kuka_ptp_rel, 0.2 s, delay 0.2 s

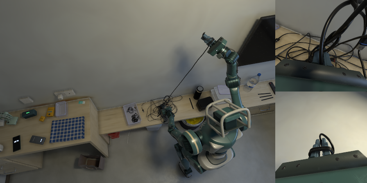R joints 131 2 -30 51 43 -58 -61, 478 -26 1180, 81 48 34, -20 -31 93, 9. L joints 37 3 -72 28 -61 -31 127, 627 119 84, 91 1 -41, 1 -100 0, 7. Torso joints 320. Base. Camera -151 631 1998, 48 -15 -86, -40 -91 -7

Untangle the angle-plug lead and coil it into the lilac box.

R: PTP_REL {A1 -0.08, A2 0.40, A3 0.21, A4 0.53, A5 -0.08, A6 -0.03, A7 0.24}
R: GRIP(0.0)
L: PTP_REL {A1 -0.01, A2 0.03, A3 0.01, A4 0.05, A5 0.01, A6 -0.01, A7 -0.02}
L: GRIP(0.0)
